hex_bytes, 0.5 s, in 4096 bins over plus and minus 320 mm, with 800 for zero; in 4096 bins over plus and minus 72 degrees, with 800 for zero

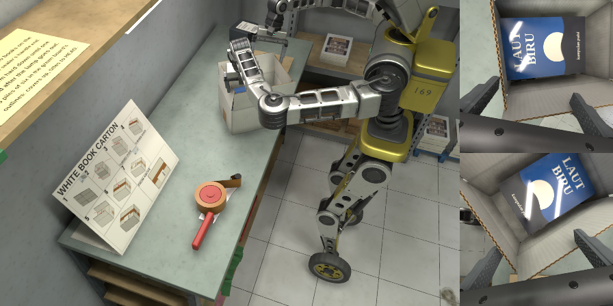R 146 863 1272, -15 96 -24, -99 -15 2, 110. L 53 865 1089, 10 96 25, 100 -10 0, 107. Base. Camera 1082, 0 75 66, 100 0 0

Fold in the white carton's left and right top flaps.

8DA8DD92887C83A6730078988439758DB81C6797EB800800800
